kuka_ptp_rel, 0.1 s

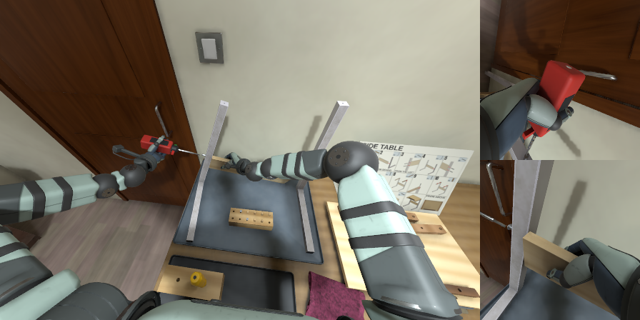R joints 105 -1 37 83 -6 23 9, 589 129 154, 6 74 -68, 100 1 10, 10, tips 13 24 104, 18 46 105, 3 48 105, -10 49 102. L joints 133 68 14 113 -20 32 72, 595 359 278, 90 -32 31, -41 -36 84, 9, tips 18 -26 100, 18 -51 104, 3 -45 100, -10 -53 101. Torso joints 709. Base. Head 6 48. Camera 133 10 700, 67 6 -74, 10 -100 0

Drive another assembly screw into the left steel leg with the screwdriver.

R: GRIP(0.0)
L: GRIP(0.0)
